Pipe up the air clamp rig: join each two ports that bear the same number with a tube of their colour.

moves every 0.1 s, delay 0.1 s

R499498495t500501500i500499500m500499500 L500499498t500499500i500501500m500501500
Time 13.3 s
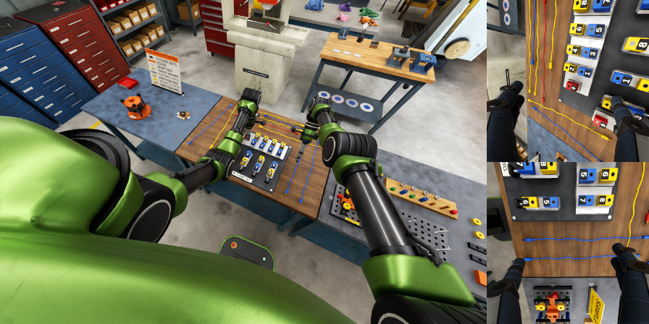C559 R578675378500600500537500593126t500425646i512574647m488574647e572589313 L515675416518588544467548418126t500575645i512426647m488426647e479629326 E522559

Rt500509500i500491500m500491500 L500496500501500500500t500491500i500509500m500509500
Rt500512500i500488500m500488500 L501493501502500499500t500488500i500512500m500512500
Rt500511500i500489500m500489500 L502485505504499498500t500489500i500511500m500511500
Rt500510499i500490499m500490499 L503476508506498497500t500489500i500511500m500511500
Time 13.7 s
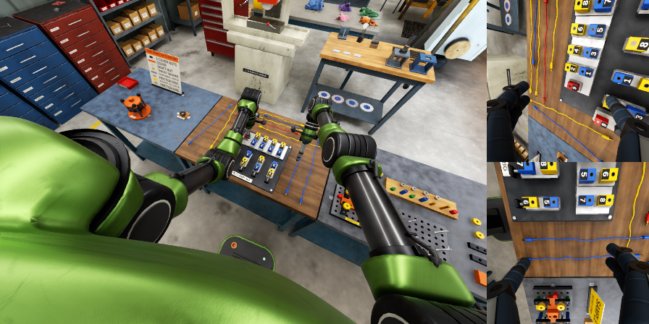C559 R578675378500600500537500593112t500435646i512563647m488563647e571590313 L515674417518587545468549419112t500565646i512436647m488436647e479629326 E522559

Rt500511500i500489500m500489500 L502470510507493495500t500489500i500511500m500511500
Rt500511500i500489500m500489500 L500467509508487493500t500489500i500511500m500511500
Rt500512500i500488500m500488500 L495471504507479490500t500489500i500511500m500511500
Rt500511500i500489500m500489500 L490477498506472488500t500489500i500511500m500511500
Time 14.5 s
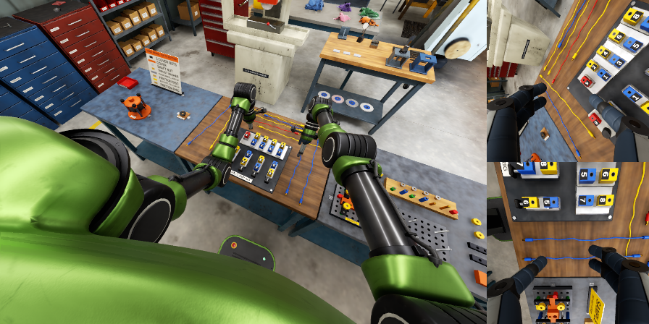C559 R578675378500600500537500593059t500461646i512537647m488537647e571590313 L510659418509578562516561422060t500539646i512462647m488462647e475634321 E522559

Rt500512500i500488500m500488500 L466491471498464487500t500488500i500512500m500512500
Rt500513500i500487500m500487500 L463491468498464488500t500487500i500513500m500513500
Rt500507500i500495500m500495500 L461491465497464488500t500488500i500513500m500513500
Rt500513496i500490497m500490497 L459492462496464488500t500488496i500510497m500510497
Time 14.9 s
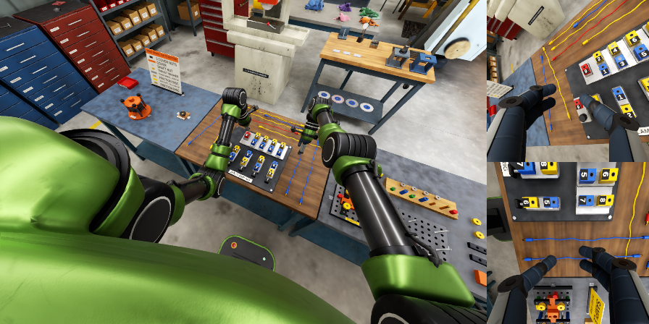C559 R578675378500600500537500593030t500476646i512523647m488523647e572590313 L499656409495578562554554436031t500524646i512476647m488476647e470640313 E522559

Rt500505500i500495500m500495500 L458492460496464488500t500496499i500504499m500504499
Rt500512496i500490497m500490497 L457493459496464488500t500490497i500508498m500508498
Rt500523489i500481493m500481493 L458493459496464489500t500480491i500516494m500516494
Rt500504499i500496499m500496499 L459493459495464489500t500497499i500503499m500503499
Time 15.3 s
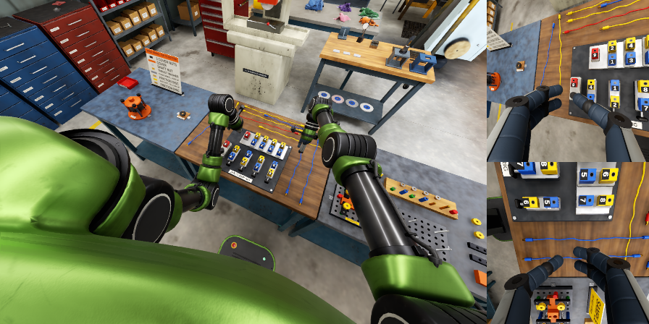C559 R578675378500600500537500593010t500487643i512514645m488514645e572590313 L484654397482583554582542462010t500513643i512486645m488486645e464646303 E522559

Rt500490504i500506503m500506503 L462493460495464489500t500509504i500494503m500494503
L465494462495464488500i500490504m500490504
L470495465496464489500t500508503
L474495468496464489500
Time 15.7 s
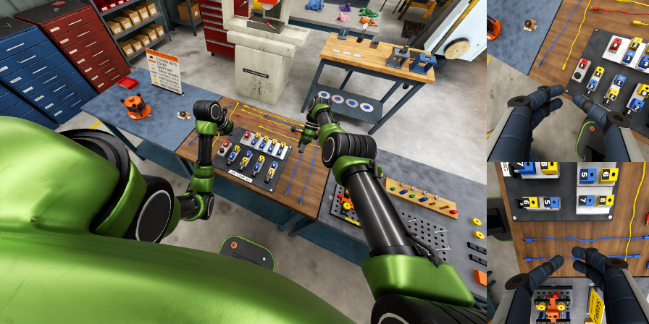C559 R578675378500600500537500593015t500484645i512515646m488515646e572590314 L472652384475588540596529497015t500517645i512484646m488484646e459650294 E522559

L477496473496465489500
L481496478497467489500
L485497483497472491500
L490497487498478493500
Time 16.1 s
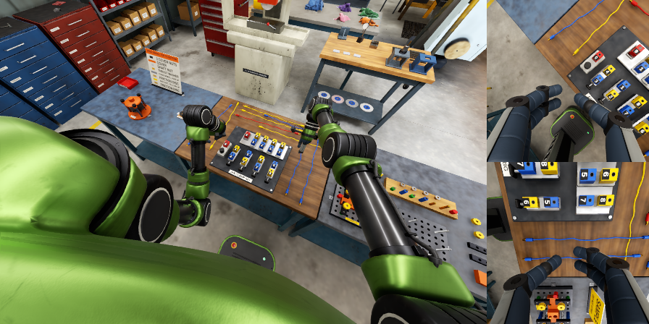C559 R578675378500600500537500593018t500482645i512517647m488517647e572590314 L464651375473593526593517533018t500518645i512483646m488483646e457651289 E522559

L494498491499486496500
hold
hold
hold
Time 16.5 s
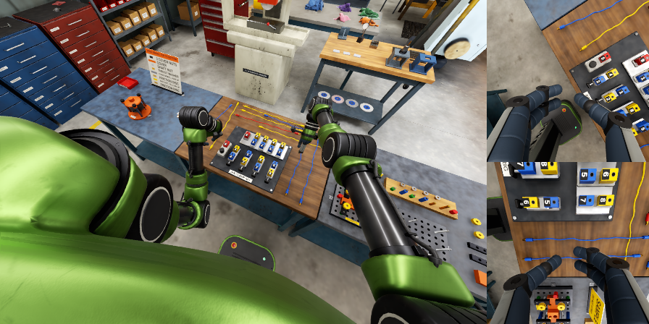C559 R578675378500600500537500593018t500482645i512517647m488517647e572590314 L462651372474595520587513548018t500518645i512483646m488483646e456652287 E522559

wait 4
L501498498
L501498497
hold
L500499498
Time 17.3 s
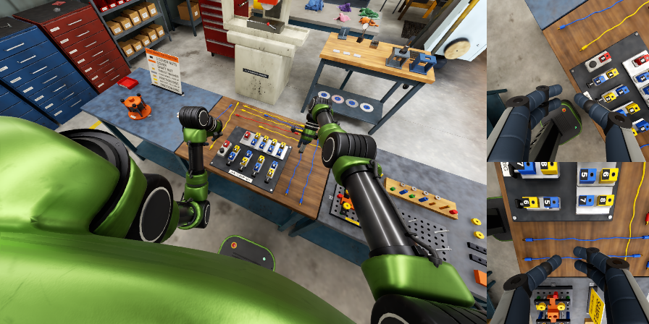C559 R578675378500600500537500593018t500482645i512517647m488517647e572590314 L462651372474595520587514548018t500518645i512483646m488483646e456652287 E522559

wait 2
R501498496
R503499497501501499500
R506500498501503498500
R511501500502506497500e504507495
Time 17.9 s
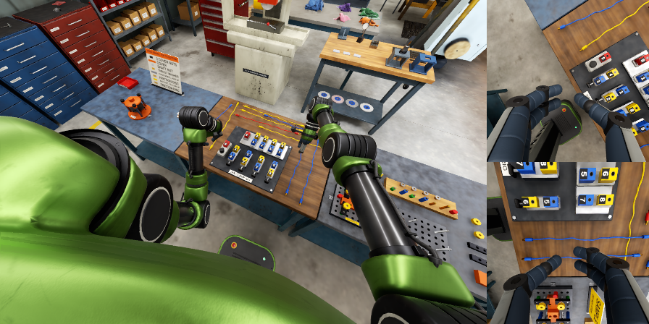C559 R579675378501600500538500593018t500482645i512517647m488517647e572590313 L462651372474595520587514548018t500518645i512483646m488483646e456652287 E522559

R517501501503509495500e506512493
R523502502504512494500e508517490
R528503502505515493500e510521488
R533503501506518492500e511524486
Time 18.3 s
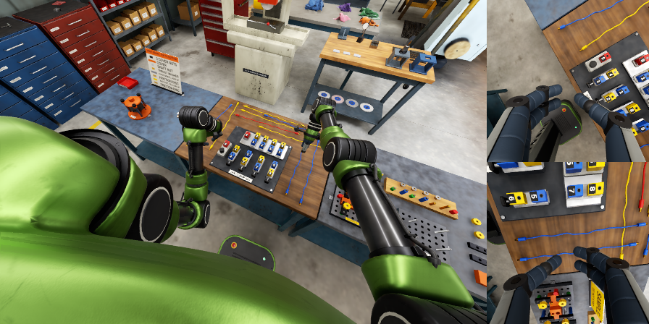C559 R585676380506600503547494588018t500482645i512517647m488517647e574593312 L462650372474595520587514548018t500518645i512483646m488483646e456652287 E522559

R538502499507521490500e512528484
R542501497508524489500
R545500494509526489500
R546499489509529489500
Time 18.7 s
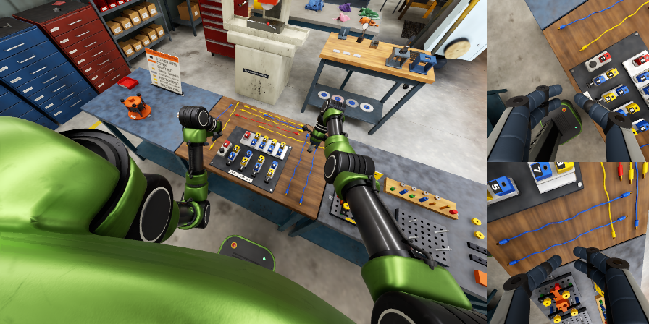C559 R596677380517598507563484576018t500482645i512517647m488517647e577603307 L462651372474595520587514548018t500518645i512483646m488483646e456652287 E522559

R548497484509531489500
R548494479510533490500
R547492473510535491500
R544490466510537492500
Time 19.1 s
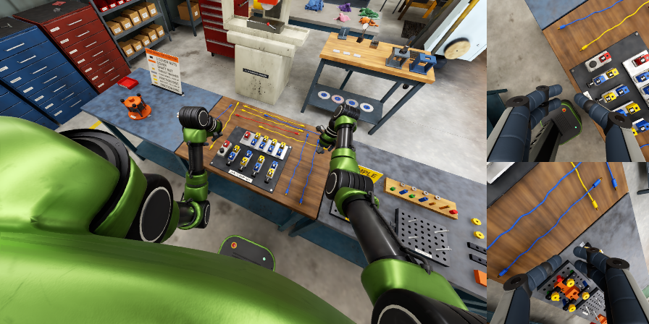C559 R613676376533594509583467544018t500482645i512517647m488517647e581615298 L462651372474595520587514548018t500518645i512483646m488483646e456652287 E522559

R540488460511538492500
R536486454511538493500
R531484449511538495500
R526482445511538497500
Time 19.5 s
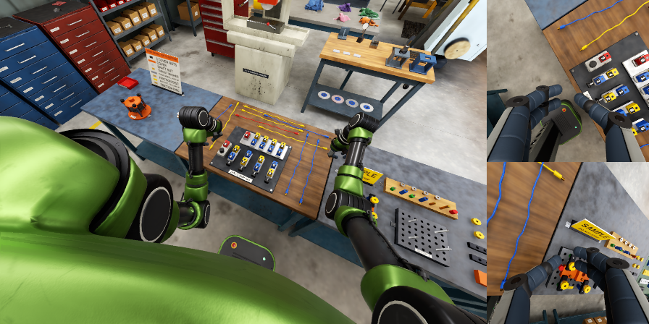C559 R627673363543590503590456501018t500482645i512517647m488517647e583628285 L462651372474595520587514548018t500518645i512483646m488483646e456652287 E522559

R520481443512538498500
R514481442512537499500
R507480442512536500500
R502479442512534501500
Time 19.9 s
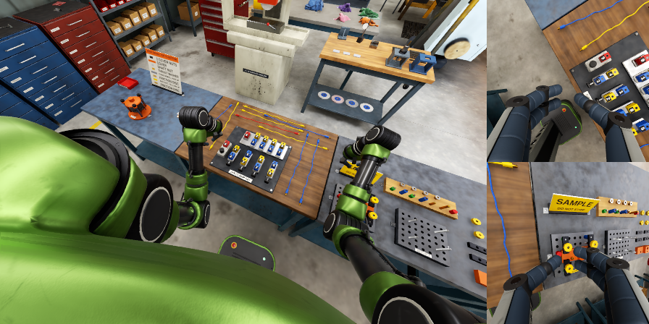C559 R634667345545589496580458458018t500482645i512517647m488517647e583639271 L462651372474595520587514548018t500518645i512483646m488483646e456652287 E522559

R498479444512532502500
R494480447512530503500
R491480450511527503500
R489481454510525503500
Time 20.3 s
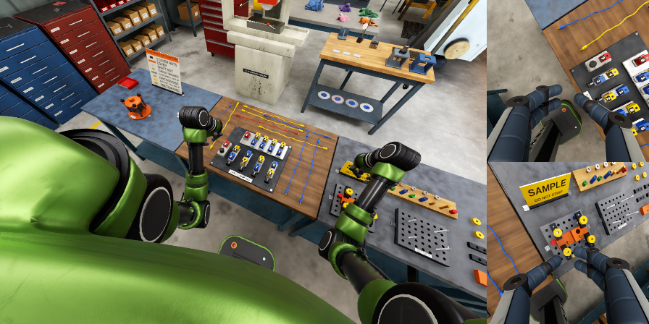C559 R633660327541591494560468426018t500482645i512517647m488517647e579646257 L462651373474595520587514548018t500518645i512483646m488483646e456652288 E522559

R487482459510522503500
R487484465509519503500
R488486470508516503500
R489488475506513503500
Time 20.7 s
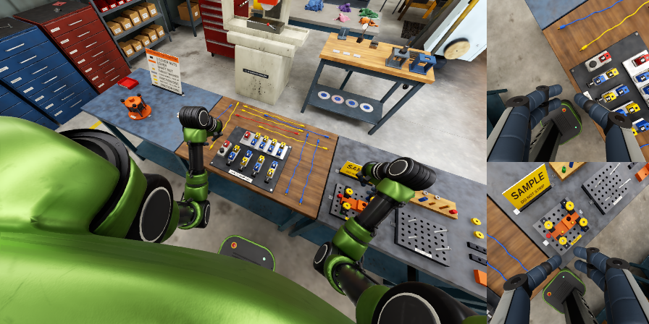C559 R629654314536593495540479411018t500482645i512517647m488517647e574650247 L462651373474594520587514548018t500518645i512483646m488483646e456652288 E522559

R491490480505510503500
R493493486503507502500
R496495491502504501500
hold
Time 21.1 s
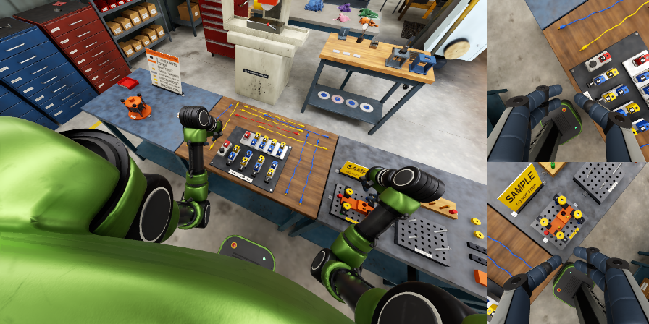C559 R626651308533594496531486406018t500482645i512517647m488517647e571652243 L462651373474594520587514548018t500518645i512483646m488483646e456652288 E522559

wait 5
R499499498
hold
hold
hold
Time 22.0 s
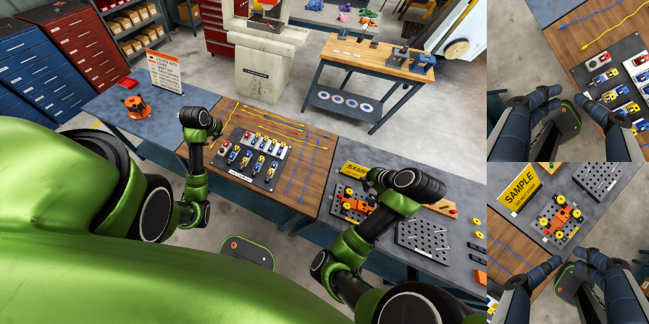C559 R626651307532595496530486406018t500482645i512517647m488517647e571652242 L462651373474594520587514548018t500518645i512483646m488483646e456652288 E522559

hold
B501501503
B502502509
B503503516
B505504523
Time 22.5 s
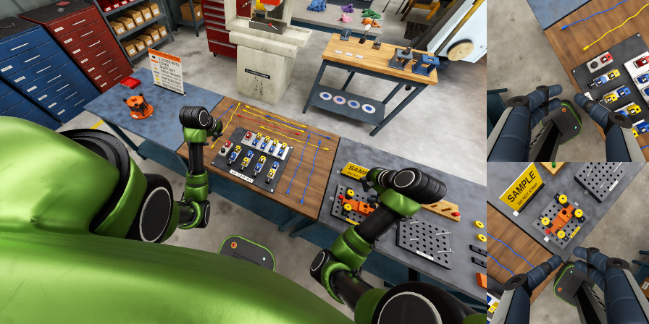C559 R626651307532595496530486406018t500482645i512517647m488517647e571652243 L462650373474594520587514548018t500518645i512483646m488483646e456652288 E522559

B507506531
B508508538
B509509545
B510510551
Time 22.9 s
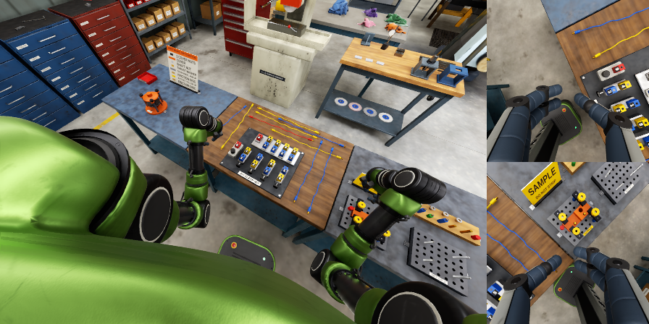C559 R626651307532595496530486406018t500482645i512517647m488517647e571652241 L462651373474594520587514548018t500518645i512483646m488483646e457652288 E522559

B512512557
B513513562
R498499499 B513514567
B514515572
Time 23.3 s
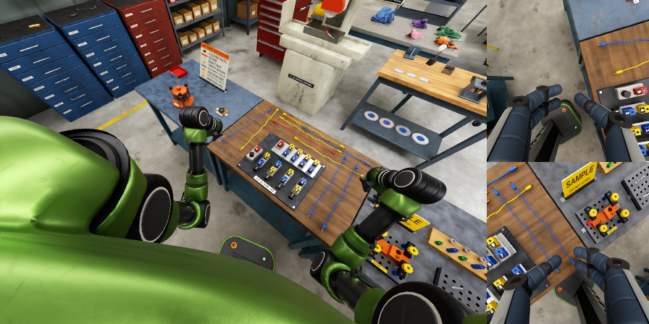C559 R626651307532595496530486406018t500482645i512517647m488517647e571652240 L462650373474594520587514548018t500518645i512483646m488483646e458652288 E522559

B515516576
B516517579
B516517582
B517518584
